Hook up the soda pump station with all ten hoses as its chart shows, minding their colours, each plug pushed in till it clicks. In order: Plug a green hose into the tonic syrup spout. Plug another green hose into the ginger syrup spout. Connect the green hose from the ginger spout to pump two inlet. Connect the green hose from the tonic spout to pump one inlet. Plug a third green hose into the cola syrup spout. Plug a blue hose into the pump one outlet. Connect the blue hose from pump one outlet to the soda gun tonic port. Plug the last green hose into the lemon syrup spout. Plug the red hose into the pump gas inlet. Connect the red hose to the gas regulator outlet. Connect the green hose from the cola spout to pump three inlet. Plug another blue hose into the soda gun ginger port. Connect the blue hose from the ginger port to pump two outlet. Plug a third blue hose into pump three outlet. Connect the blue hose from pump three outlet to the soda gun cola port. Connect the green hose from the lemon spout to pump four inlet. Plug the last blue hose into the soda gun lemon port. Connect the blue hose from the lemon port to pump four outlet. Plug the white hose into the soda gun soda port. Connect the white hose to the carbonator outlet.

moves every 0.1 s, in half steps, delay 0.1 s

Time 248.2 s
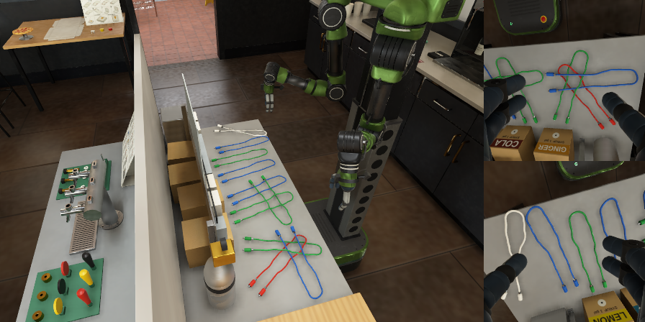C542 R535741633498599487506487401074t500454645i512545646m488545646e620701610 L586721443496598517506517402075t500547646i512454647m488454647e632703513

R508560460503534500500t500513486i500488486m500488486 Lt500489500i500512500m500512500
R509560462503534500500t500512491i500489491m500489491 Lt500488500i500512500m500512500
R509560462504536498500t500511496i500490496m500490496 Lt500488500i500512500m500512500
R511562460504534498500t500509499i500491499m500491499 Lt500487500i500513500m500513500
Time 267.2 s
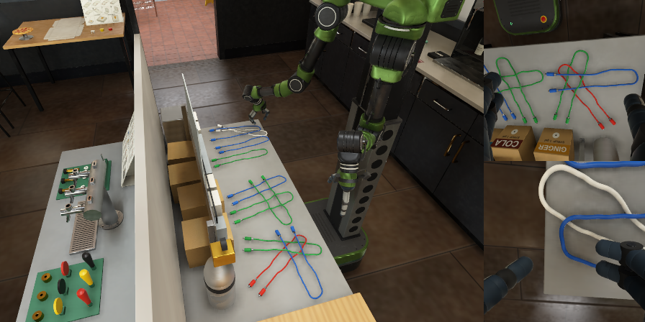C542 R525793676500600500409500459061t500460637i512538639m488538639e575699628 L586721443496598517506517402126t500574646i512427647m488427647e632703513

R503482492499488502500t500509492i500492492m500491492 L500508503500496500500t500492500i500508500m500508500
R506452479499468504500t500513492i500488492m500488492 L494524511498490499500t500488500i500512500m500512500
R510418465498448506500t500511494i500489494m500489494 L488542519497484500500t500489500i500511500m500511500
R513392454497432508500t500509498i500491498m500491498 L485554523497480500500t500490499i500510499m500510499
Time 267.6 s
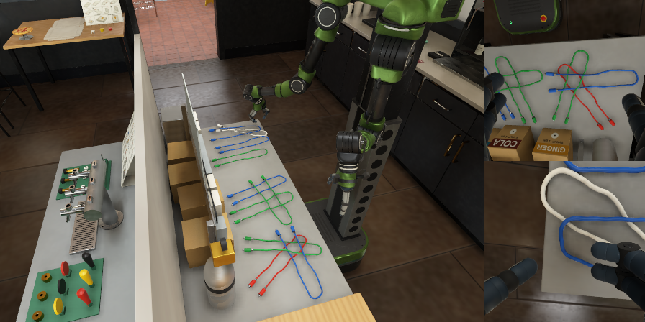C542 R526788674499600499414499449042t500470631i512529632m488529632e583701623 L585723444496599516509517402112t500566646i512436647m488436647e634703514

R516378449495424509500t500506499i500494499 L483558525497476500500t500490499i500510499m500510499
R516374449494420508500t500506499i500494499m500494499 L482560527496476499500t500489500i500511500m500511500
R513374450494420508500t500502499i500498499m500498499 L479562527496476499500t500488500i500512500m500512500
R512374449494420505500t500504498i500496499m500497499 L478562529497476498500t500488497i500512496m500512496
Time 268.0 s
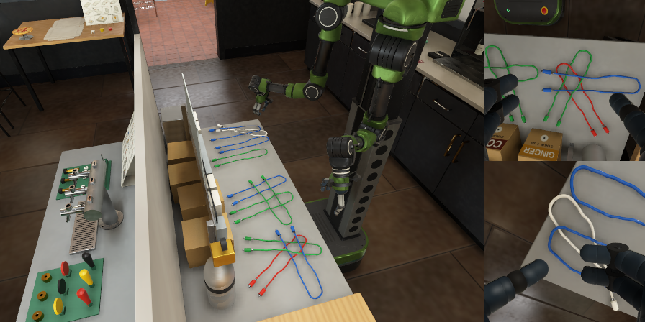C542 R528767665495600495446493416026t500478629i512521631m488521631e599703614 L582734448494599513523514404087t500553646i512449647m488449647e638702517

R512374449492420504500t500501500i500499500m500499500 L478562529497474498500t500489493i500512492m500512492
R513374450492418504500t500504499i500497499m500497499 L479560527496474499500t500487486i500513485m500513485
R512374451490418503500t500499501i500500501m500500501 L481560528497476500500t500488487i500511488m500511488
R512374451490418503500t500499501 L481560528497476500500t500489491i500510492m500510492
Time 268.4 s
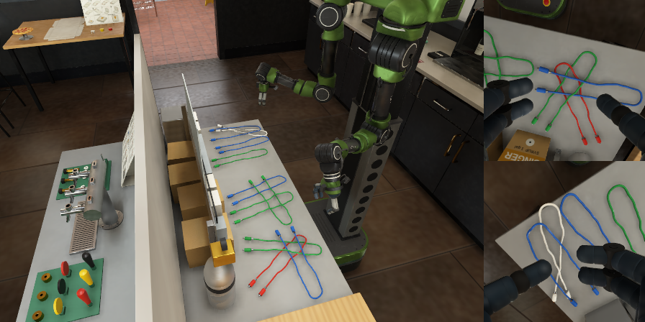C542 R530744656497599488493488401021t500481628i512519630m488519630e608703610 L577745453494599510539512408053t500537636i512466635m488466635e641702517

R513382454490424500500i500501500 L481562528498476499500t500490496i500510497m500510497
R509398459493434500500 L481562528497476498500t500491498i500506499m500506499
R508426470493452500500 L478560529497476498500t500494500i500505500m500505500
R505460484496474499500 L478560529497476498500t500495500i500505500m500505500
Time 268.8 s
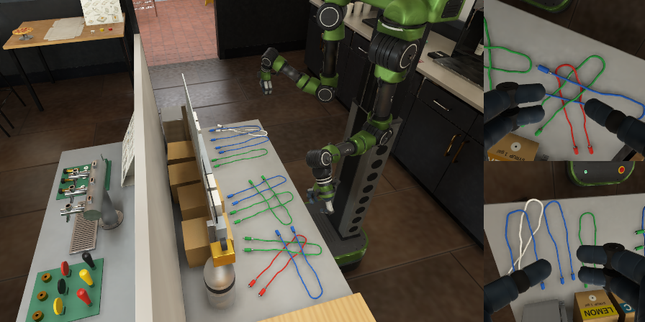C542 R532724648503599484536484408023t500479629i512519630m488520631e608703610 L574757458494600507552509415031t500524629i512476630m488476630e641702515

L478560529498474499500t500498499i500502499m500502499
L481560528500474497500t500491495i500507497m500507497
L481560528500476497500t500497499i500502500m500502500
L481560528498476496500t500493497i500505499m500505499
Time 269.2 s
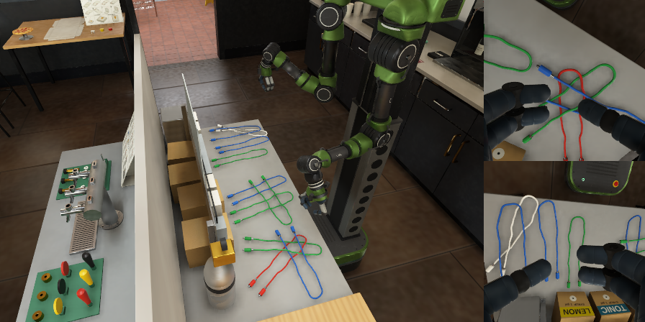C542 R532721646505598483543482411023t500479629i512520630m488520631e607703610 L570766463494600505564507423022t500520628i512480629m488480629e639703512

L481562528497476498500t500503503i500499502m500499502
L479560527497476498500
L479560527500476497500
L478560529500474497500t500502501
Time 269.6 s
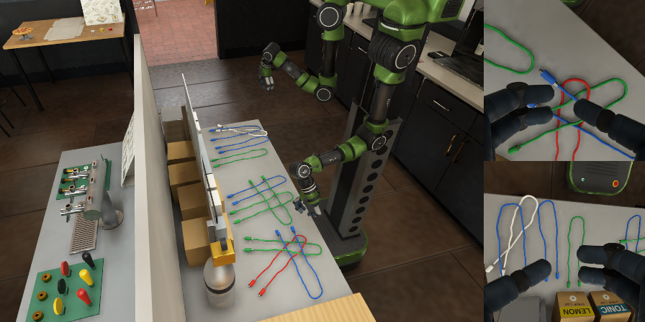C542 R532721646505598482543482411023t500479629i512520630m488520631e607703610 L565779468496600502576504435020t500519629i512482631m488482631e632703508

L478560529500474497500
L480560530500476497500
L477556530500476497500
L474554533500476497500
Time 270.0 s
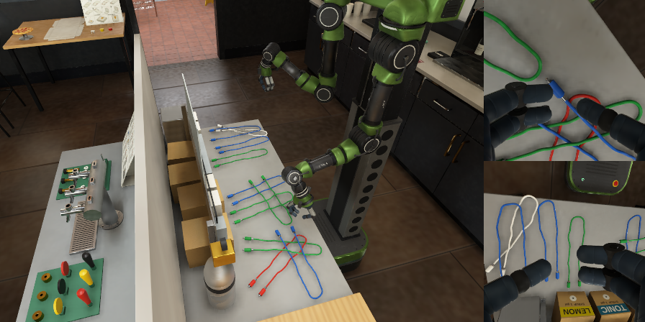C542 R532721646505598482543482411023t500479629i512520630m488520631e607703610 L562789473498600501584502446021t500520630i512481631m488481631e625703506

L472546536500476497500
L475536536500480497500
L482522527500486497500
L492510514500492500500
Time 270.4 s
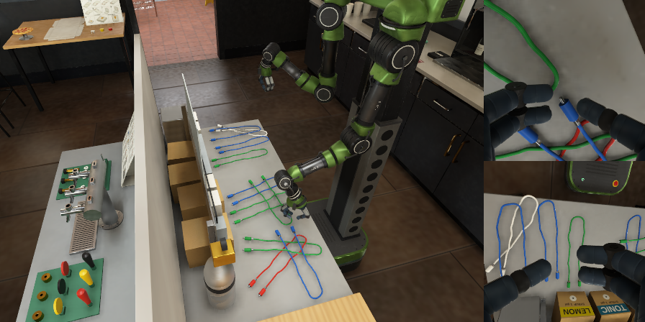C542 R532721646505598482543482411023t500479629i512520630m488520631e607703610 L556798479500600500592500460021t500520630i512481631m488481631e614702504

hold
R503498500
hold
hold
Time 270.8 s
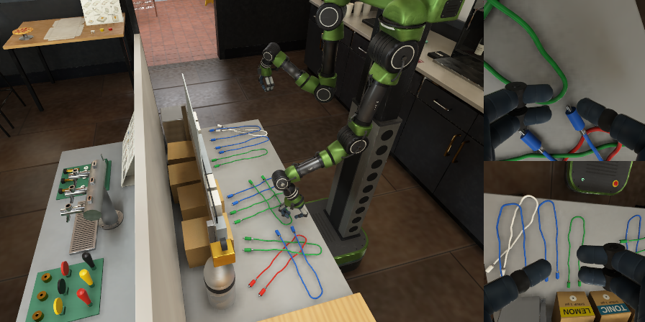C542 R532721647505598482543482411023t500479629i512520630m488520631e607703610 L555799480500600500593500462021t500520630i512481631m488481631e613702504

hold
hold
R500498500
hold
hold
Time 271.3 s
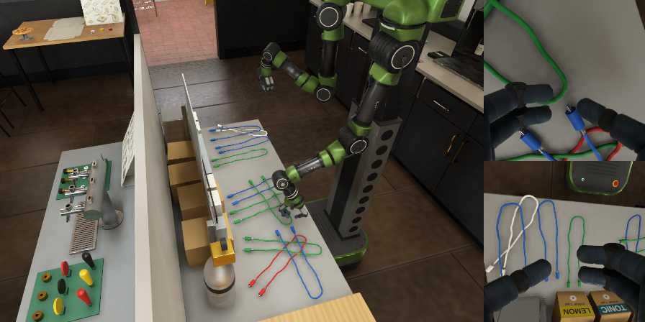C542 R532721646505598482543482411023t500479629i512520630m488520631e607703610 L555799480500600500593500462021t500520630i512481631m488481631e613702504

R501500498
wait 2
L500512500500496500500
L499524502500492500500t500497499i500502499m500502499
L497532500500490500500t500498500i500502500m500502500
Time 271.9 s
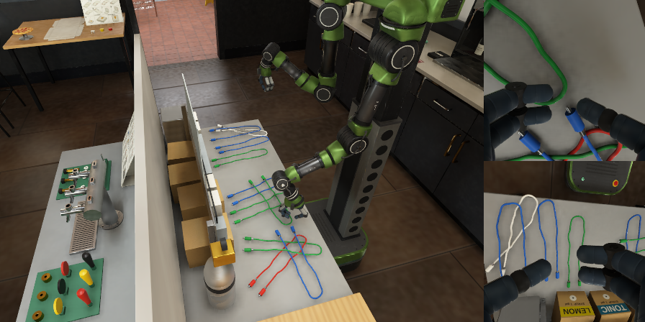C542 R532721646505598482543482411023t500479629i512520630m488520631e607703611 L555801480500600500593500464021t500519629i512481631m488481631e611702503

L497530500500490500500t500497499i500503499m500503499
L500528500500490500500t500500501i500500501m500500501
L500526500i500501500m500501500
L502524501500496500500
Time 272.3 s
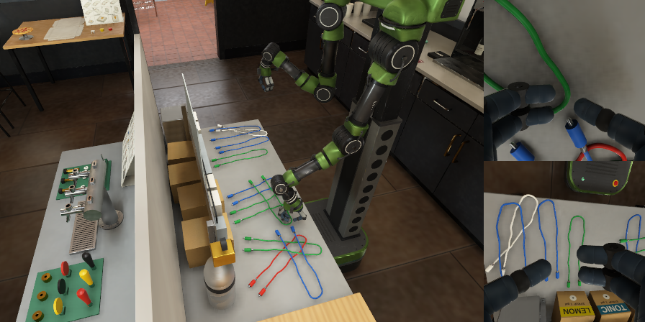C542 R532721646505598482543482411023t500479629i512520630m488520631e607703611 L555806480500600500595500469017t500518629i512483631m488483631e607701502

L502520501
Lt500499500
hold
hold
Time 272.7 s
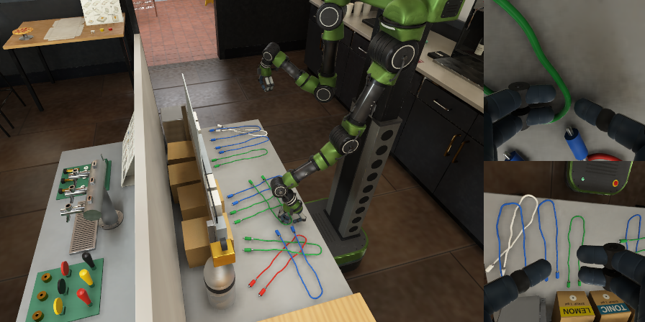C542 R532721646505598482543482411023t500479629i512520630m488520631e607703610 L555809480501600500595499470016t500517629i512484630m488484630e604700501

Lt500496500i500504500m500504500
L500504500i500505500m500505500
Lt500496500i500505500m500505500
Lt500496501i500505500m500505500
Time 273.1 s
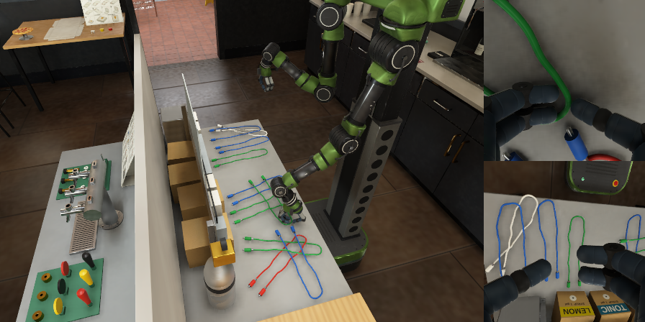C542 R532721646505598482543482411023t500479629i512520630m488520631e607703611 L555809480501600500595499470009t500514628i512488631m488487631e603700501

Li500505500m500505500
Lt500496501i500505500m500505500
Lt500501500i500506499m500506499
Lt500501500i500506499m500502499
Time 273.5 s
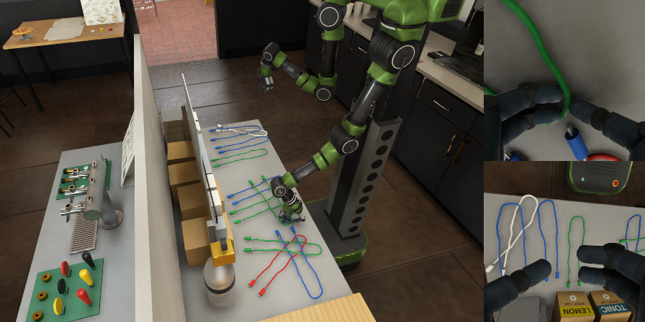C542 R532721646505598482543482411023t500479629i512520630m488520631e607703611 L555809480501600500595499470005t500513630i512491632m488490632e603700501

Li500506499
Li500501499m500502499
Lt500497499i500503498m500504498
Lt500494497i500505497m500506497
Lt500492496i500507496m500508496
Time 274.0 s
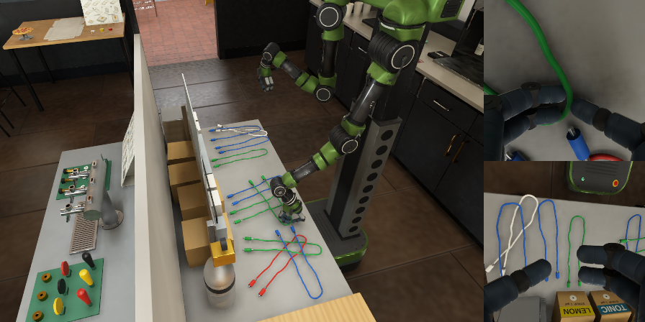C542 R532721646505598482543482411023t500479629i512520630m488520631e607703611 L554809481500600500595499470005t500514629i512493631m488490631e603700501

R503498500 Lt500492496
hold
hold
hold
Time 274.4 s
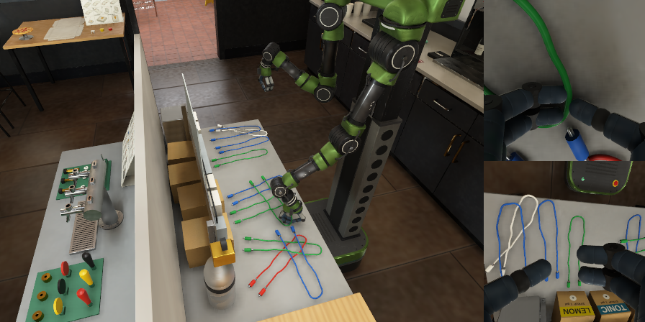C542 R532721646505598482543482411023t500479629i512520630m488520631e607703611 L554809480500600500595499470002t500513628i512494630m488493630e603700501

Lt500494497i500504497m500504497
Lt500498499i500498499m500499499
Lt500503501i500492500m500493500
Lt500505502i500491501m500492501
Lt500506502i500491501m500492501
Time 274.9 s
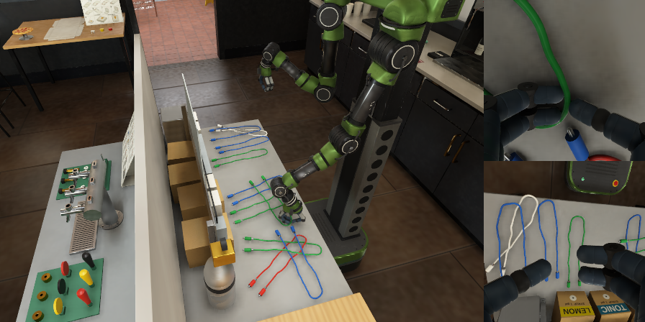C542 R532721646505598482543482411023t500479629i512520630m488520631e607703611 L554809480500600500595500470007t500513628i512489630m488489630e603700501

Lt500506503i500493501m500494501
Lt500505502i500495500m500495500
Lt500505502
L504494501t500505503i500499500
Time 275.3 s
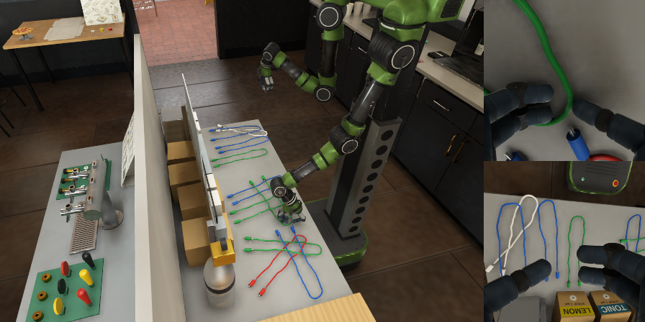C542 R532721646505598482543482411023t500479629i512520630m488520631e607703611 L554809480500600500595500470018t500516628i512482631m488482631e603700501

L504476501t500503502m500500499
L503460500t500497499i500503499m500503499
L503450500t500491495i500505498m500506498
L503458500t500490495i500506498m500506498
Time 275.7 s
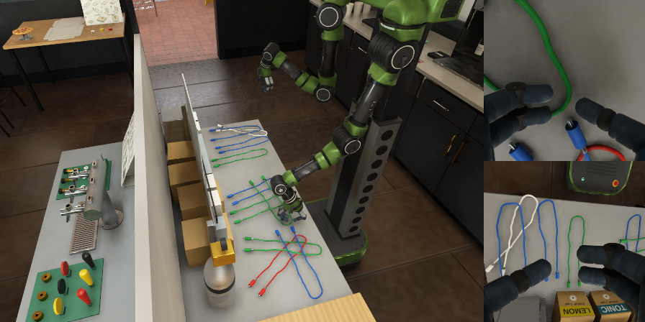C542 R532721646505598482543482411023t500479629i512520630m488520631e607703611 L554805480500600500595500470018t500517629i512482630m488482630e607701502

Lt500502501i500500501m500500501
hold
Lt500506503
hold
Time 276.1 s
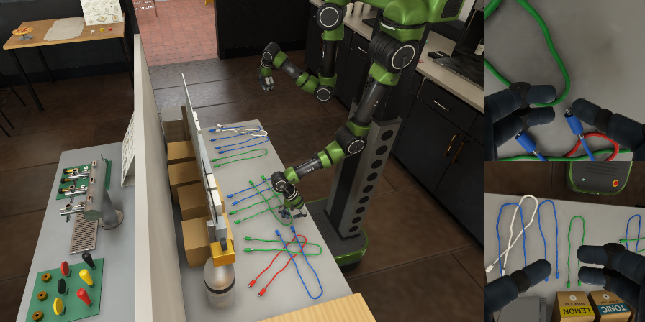C542 R532721646505598482543482411023t500479629i512520630m488520631e607703611 L555801481500600500595500470015t500516629i512484630m488484630e611702503

hold
L503508500
L506520499
L506528499
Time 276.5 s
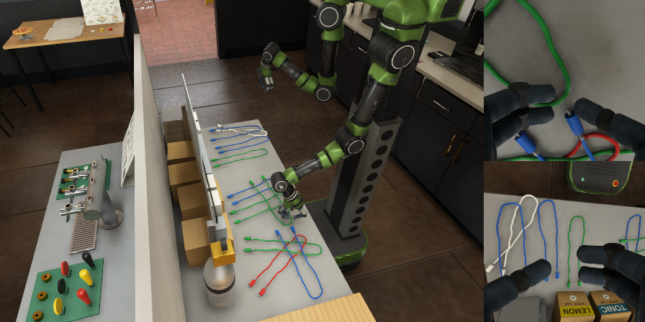C542 R532721646505598482543482411023t500479629i512520630m488520631e607703611 L555801480500600500595500470017t500517629i512483631m488484630e610702503

L504528498500500503500
L501526498
L503524500
L503520500
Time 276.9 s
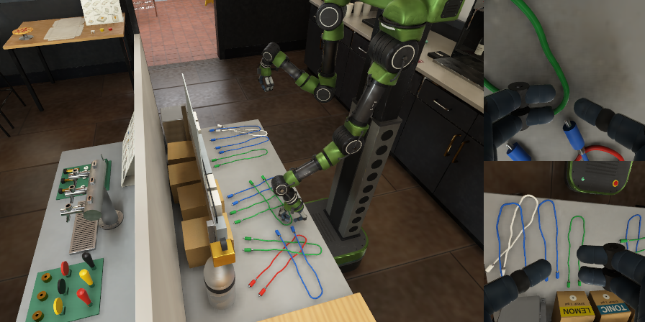C542 R532721646505598482543482411023t500479629i512520630m488520631e607703611 L555807480499600500595500470017t500517629i512483631m488484630e608701502

L503518500
hold
hold
hold
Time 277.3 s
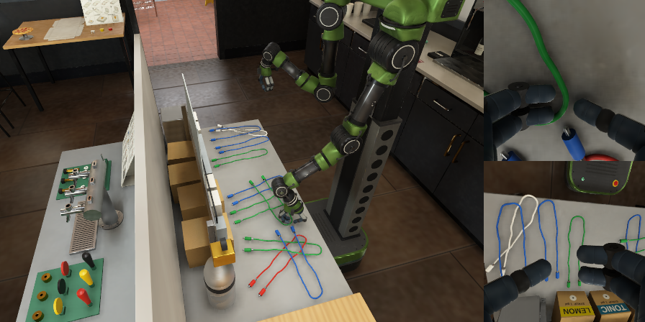C542 R532721646505598482543482411023t500479629i512520630m488520631e607703610 L555809480500600500595500470016t500517628i512483631m488484630e605700501

Lt500497501i500504500m500504500
Li500505500m500505500
Lt500497501i500505500m500505500
Lt500497501i500505500m500505500
Lt500497501i500505500m500505500
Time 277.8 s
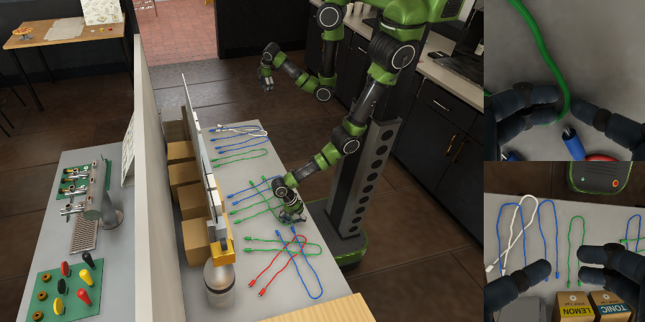C542 R532721646505598482543482411023t500479629i512520630m488520631e607703611 L555809480500600500595500470008t500514628i512488631m488488631e605700501

Lt500497501i500505500m500505500
Lt500496501i500505500m500506500
Lt500501501i500506500
Li500506499m500502499
